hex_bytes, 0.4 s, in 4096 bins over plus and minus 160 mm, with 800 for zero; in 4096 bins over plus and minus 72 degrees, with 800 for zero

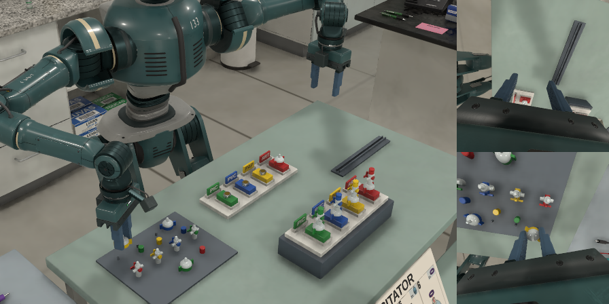R -217 887 999, 1 100 -1, -33 0 -94, 25. L 277 759 1488, 0 100 -1, 73 0 -68, 60. Base. Camera 946, 1 55 84, 100 -1 0

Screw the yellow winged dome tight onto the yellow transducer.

9B751674D7FB804443DC1800800800800800800735800800800
